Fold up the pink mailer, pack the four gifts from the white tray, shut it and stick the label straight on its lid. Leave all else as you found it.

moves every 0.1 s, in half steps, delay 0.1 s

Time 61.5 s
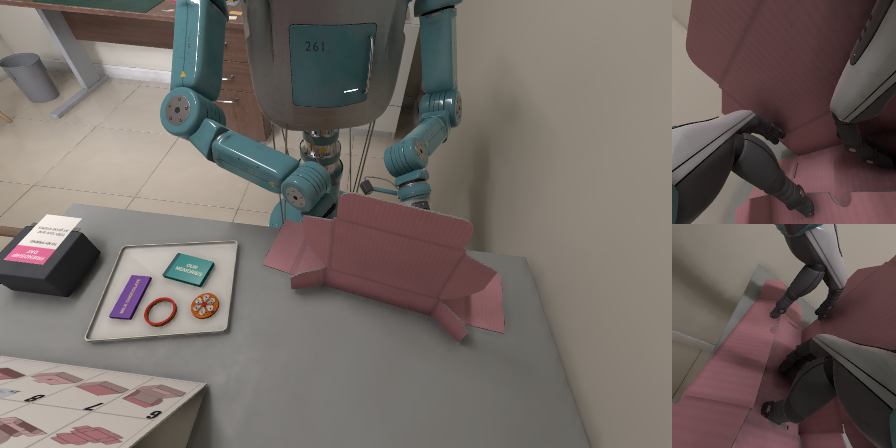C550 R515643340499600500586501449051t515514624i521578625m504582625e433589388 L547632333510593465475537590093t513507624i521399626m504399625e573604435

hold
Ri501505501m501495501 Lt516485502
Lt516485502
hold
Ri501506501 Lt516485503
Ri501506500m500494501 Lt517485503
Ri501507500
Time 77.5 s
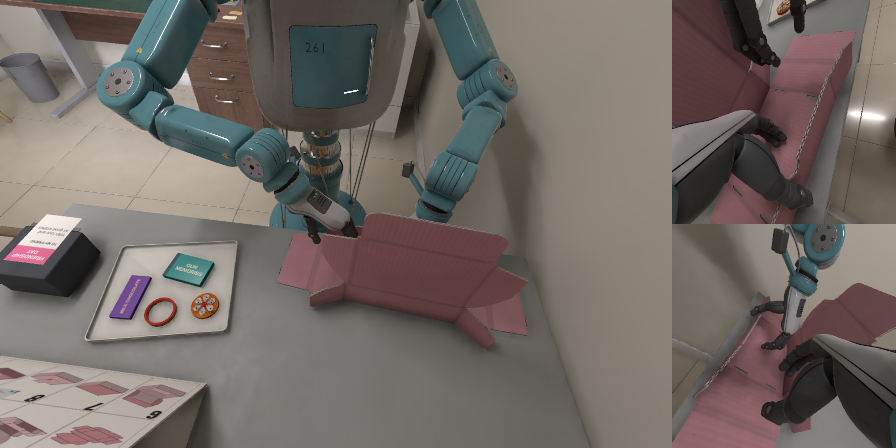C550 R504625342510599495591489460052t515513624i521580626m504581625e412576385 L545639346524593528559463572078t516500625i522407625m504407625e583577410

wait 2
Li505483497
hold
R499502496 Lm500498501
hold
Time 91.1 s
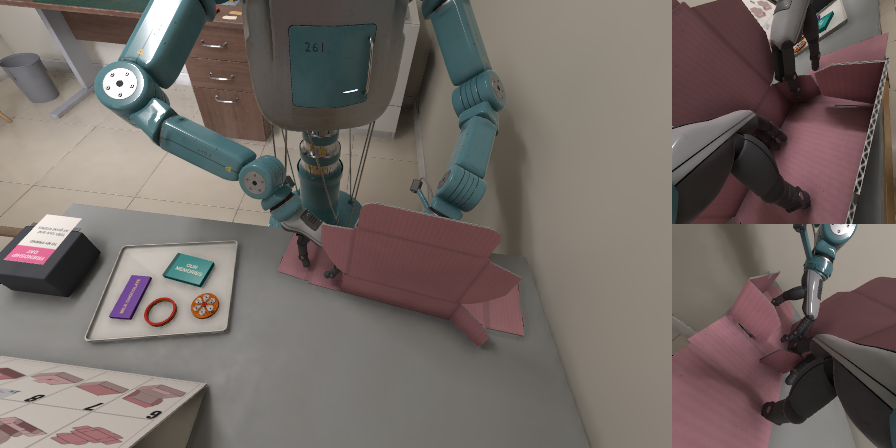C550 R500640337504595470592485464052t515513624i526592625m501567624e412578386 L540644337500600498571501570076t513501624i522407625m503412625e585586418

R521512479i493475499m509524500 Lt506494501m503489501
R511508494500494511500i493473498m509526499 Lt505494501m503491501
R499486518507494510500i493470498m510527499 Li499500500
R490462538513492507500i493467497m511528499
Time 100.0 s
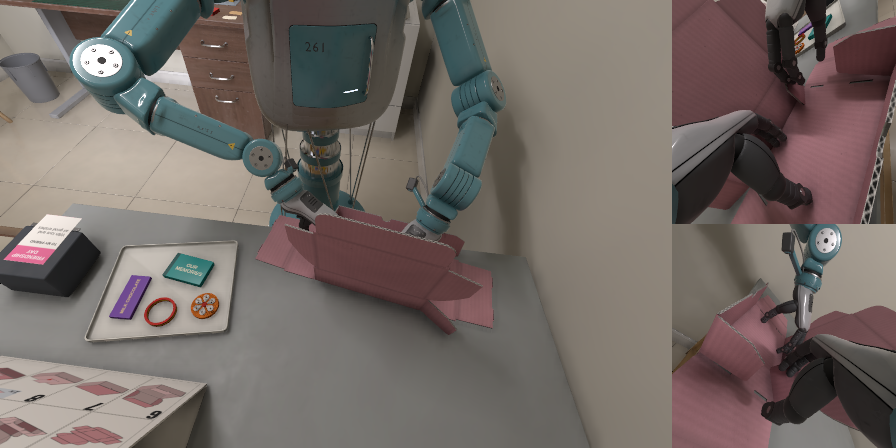C550 R499633345509597476589481459053t515513624i521580625m503582625e408567382 L537643338500600498571501570077t516498625i522407625m504406625e585586418

R492456500528494486500m501500500e490424482
R493470496518498490500m501499500e497444486 Lt500498500
Re500474494
Lt500498500m501493501
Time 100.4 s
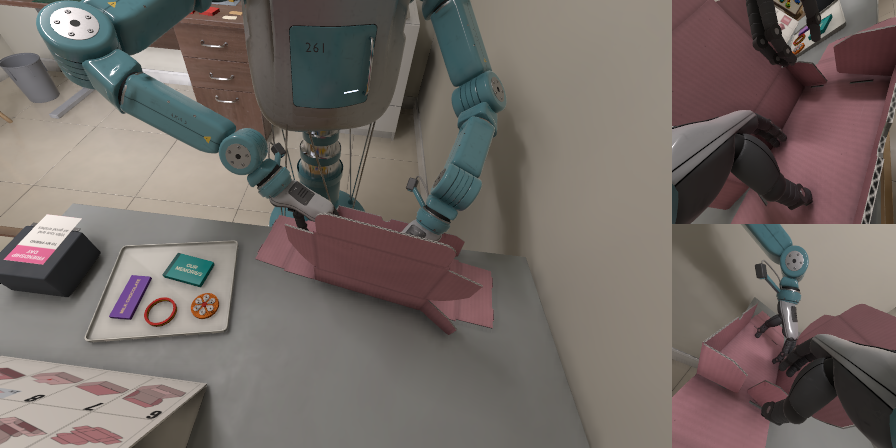C550 R498625346517598491589480458052t515513624i521580625m504581625e405554379 L537643337500600498571501570077t516499624i522407625m504406625e585586418

Rm500499500
hold
Lt500498500
R501502499 Lm502493501
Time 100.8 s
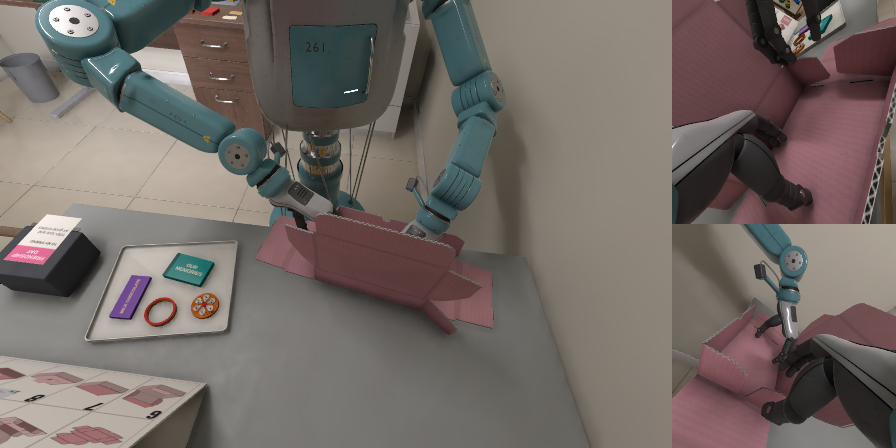C550 R498625346517598492589481458052t515513624i521580625m504581625e405553379 L537643338500600498571501570077t515499624i522407625m504406625e585586418

hold
Lm502494501
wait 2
Re496512504 Lt500498501
Re492532511 Lm502495502
R500502497e489548520
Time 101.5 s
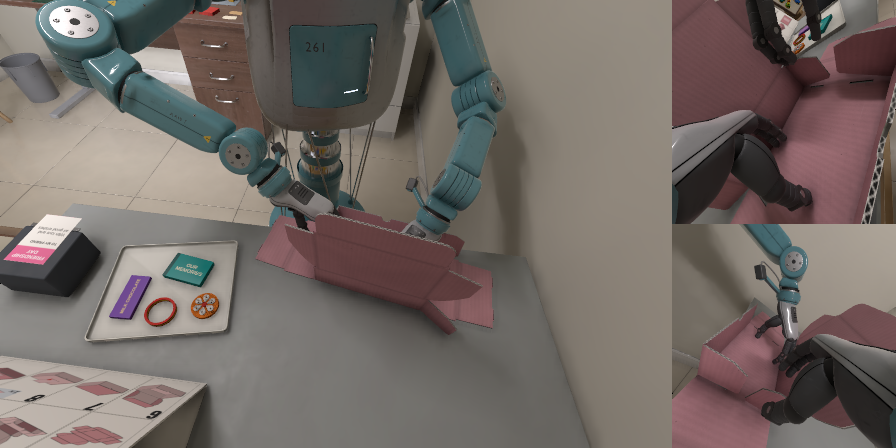C550 R498625346518598492589481458052t515513624i521580625m504580625e405554379 L537643338500600498571501570078t515499624i522407625m504406625e585586418

R500502497e489554523
Re493556524
Re496558527
Re500558528
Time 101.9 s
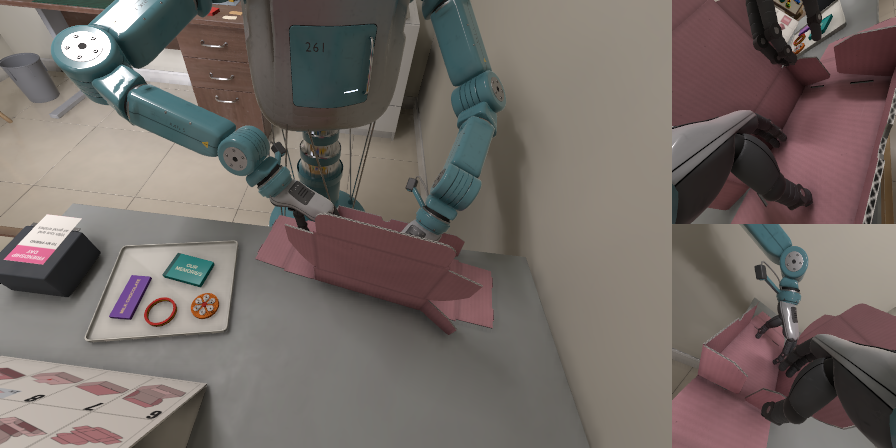C550 R498625346517598492589481458052t515513624i521580625m504580625e403564384 L537643337500600498571501570077t515499625i522407625m504407625e585586418

Re503558528
Re507560530
Re513560532
Re519560532 Lt499498500m502495501
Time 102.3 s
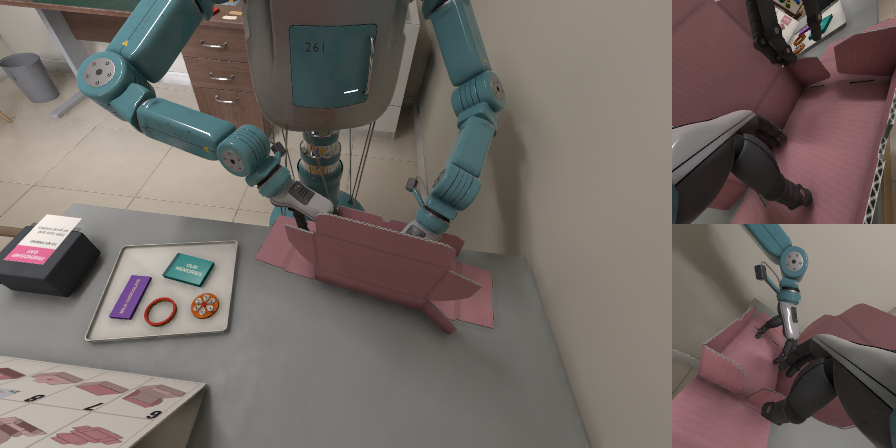C550 R498625346517598492589481458052t515513624i521580625m504580625e403577390 L537643337500600498571501570078t515499625i522407625m504407625e585586418

Re524560535
Re530560538
Re536558538
Re543558539
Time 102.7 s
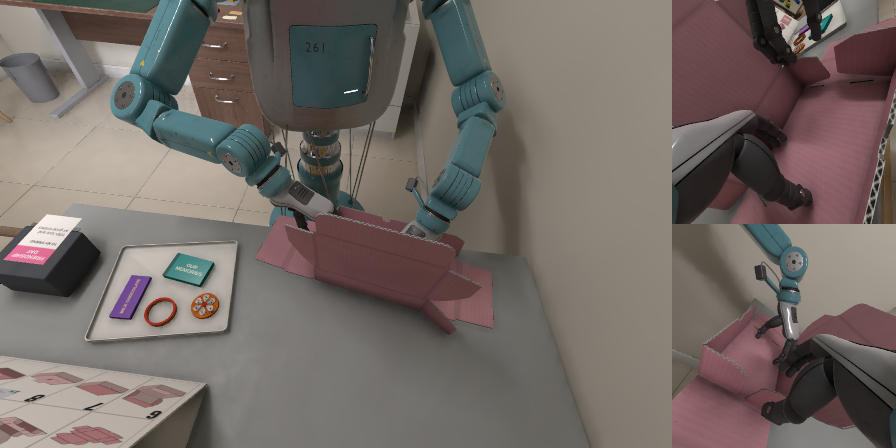C550 R498625346518598492589481458052t515513624i521580625m504580625e408589397 L537643337500600499571501570078t515499624i522407625m504407625e585586418

Re551556539
Re558552540
Re554540533 Lm503496502
hold
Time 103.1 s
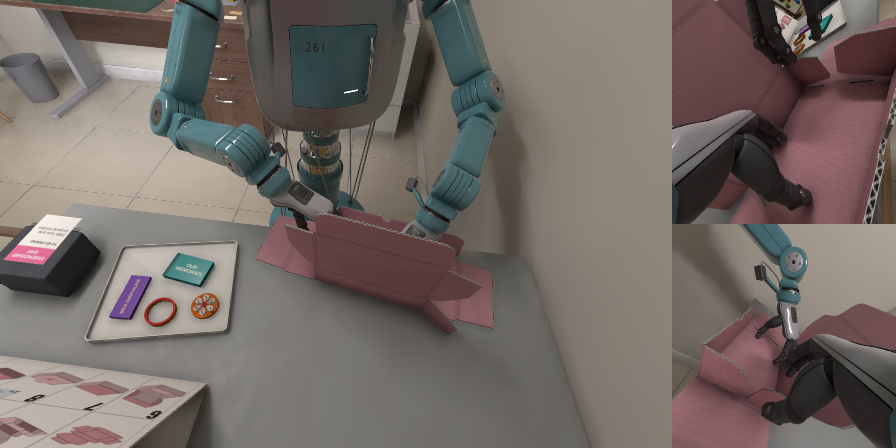C550 R498625346518598492589481458052t515513624i521580625m504580625e418601406 L537643337500600499571501570078t515499624i522407625m504406625e585586418

hold
hold
L499524513
L502486521t499497500e520490503
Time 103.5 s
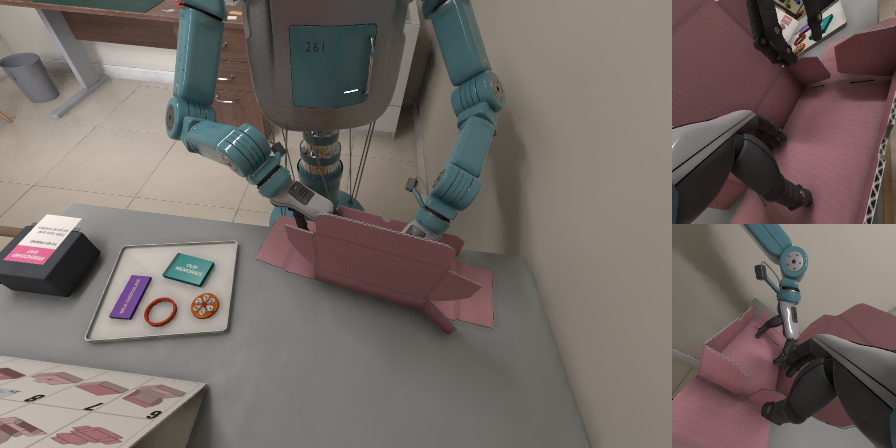C550 R498625346517598492589481458052t515513624i521580625m504580625e421603408 L537643337500600498571501570078t515499624i522407625m504407625e585586418

L503440531507502499500
L505408532504494499500t500501500m500501500
R492500503 L506412540504484499500m498504499
R455502512500496500500 L505446544503472500500
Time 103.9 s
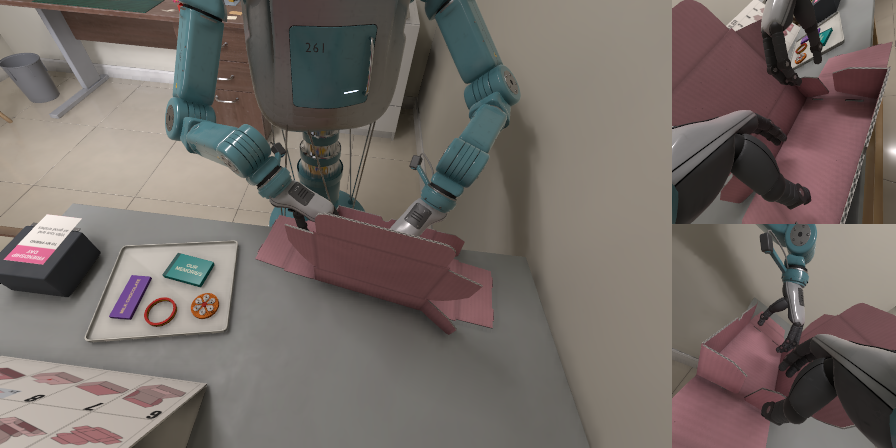C550 R498625346517598492589481458052t515513624i521580625m504580625e421603408 L538631344501600501569498572077t515498624i522407625m506403627e592583420

R414504525500494500500e430496537 L502476547503464500500
R393504532499492499500e414490550 L499496547501462499500m499501499
R391506528500492497500e417482548 L498508542501462499500
R400512497506490497500e439474519 L499542530503470500500
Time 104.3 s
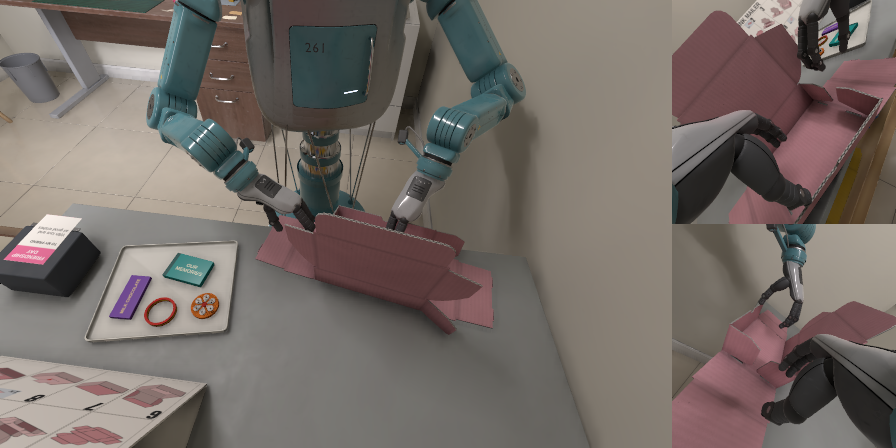C550 R480626351519598491590480462052t515513624i521580625m504580625e409602415 L539626353501600502549497587077t515499624i522407625m504407625e598585426

R412522461513490498500 L497576517503480500500
R429528427516490498500 L499586504
R450532411517490500500 L500576497501502499500
R496526415517490503500 L501554496501506499500
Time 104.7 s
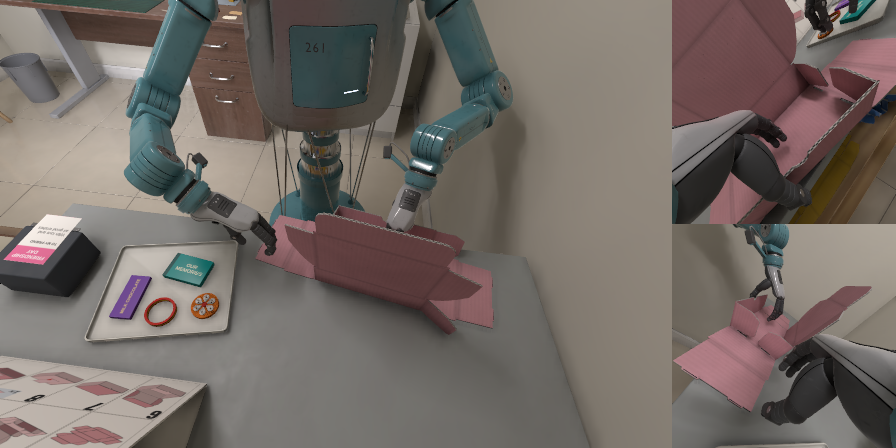C550 R463630341521598501593481467052t515513624i521580625m504580625e401597413 L538640356501600504538496593077t515499624i522407625m504407625e596591431

R546520427518492507500 L501532496503506497500
R583512444517494511500 L504520499513510493500
R600508458516494513500 L506516497521516487500t501500500
R596506479510496510500 L506514497527520484500i500499500m500497501
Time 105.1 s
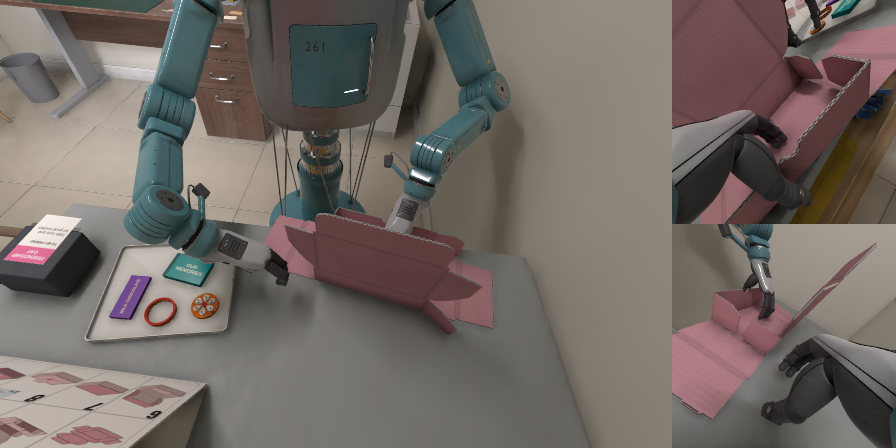C550 R474633329515598515595489471052t515513624i521580625m504580625e418590393 L538643355503600506543493590075t515499624i521408625m504410625e594591430

R581504498507498507500 L506514497528522483500m500496501
R558504515 L506514497530522481500
R538502524 L506514497528520480500i500498501m500496501
R519504518 L506516497529520478500m500495501
